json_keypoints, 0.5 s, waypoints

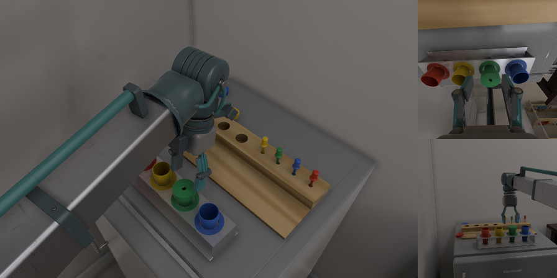R 753 136 125, -19 0 -98, 0 -100 0, 58. Camera 515 -172 652, 47 49 -74, 71 -70 -1
{"arm": {"points": [776.0, 136.2, 242.6, 753.4, 175.1, 124.7, 753.1, 97.1, 124.8]}}

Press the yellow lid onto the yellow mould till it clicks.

{"arm": {"points": [949.0, 222.8, 208.8, 931.9, 267.2, 90.9, 940.5, 183.1, 88.2]}}
